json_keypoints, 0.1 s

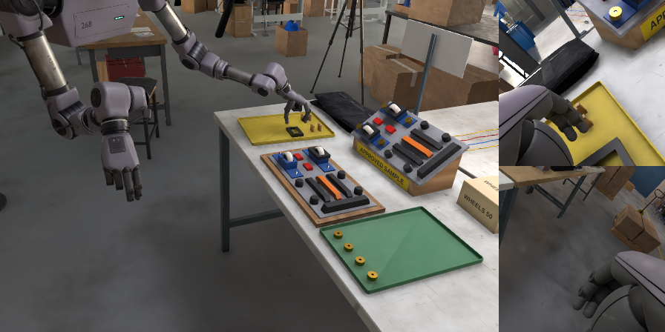R 443 -300 214, 0 0 -100, 79 -61 0, 29, tips 15 25 124, 22 69 125, 5 69 125, -11 40 66, -27 38 60. L 451 597 65, 0 0 -100, -68 -73 0, 61, tips 15 -9 124, 24 -85 126, 5 -84 125, -11 -40 66, -27 -38 59. Base. Camera 1100 -874 773, -44 74 -50, 86 52 2
{"right": {"points": [443.1, -300.0, 333.7, 424.0, -285.0, 213.6, 462.8, -314.7, 213.7], "thumb": [15.3, 24.7, 123.9], "index": [22.4, 68.5, 125.1], "middle": [5.0, 68.7, 125.3], "ring": [-11.3, 40.0, 66.2], "little": [-27.1, 37.7, 59.7]}, "left": {"points": [451.1, 597.0, 184.7, 423.5, 568.0, 64.6, 478.8, 626.9, 64.8], "thumb": [15.0, -8.8, 124.1], "index": [23.9, -84.8, 125.8], "middle": [5.0, -84.3, 125.0], "ring": [-11.3, -40.0, 66.1], "little": [-27.1, -37.8, 59.1]}, "base": [0.0, 0.0, 0.000]}

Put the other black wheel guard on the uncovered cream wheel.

{"right": {"points": [443.1, -300.1, 333.6, 423.9, -285.0, 213.6, 463.0, -314.9, 213.7], "thumb": [15.4, 24.8, 123.9], "index": [22.7, 68.4, 125.1], "middle": [5.0, 68.0, 125.3], "ring": [-11.5, 39.9, 65.7], "little": [-27.1, 37.8, 59.1]}, "left": {"points": [451.2, 596.9, 179.7, 423.6, 568.0, 59.6, 478.8, 626.8, 59.8], "thumb": [14.9, -9.4, 123.9], "index": [23.9, -84.7, 125.8], "ring": [-11.6, -40.8, 65.3], "little": [-27.4, -37.7, 59.1]}, "base": [0.0, -0.1, 0.000]}
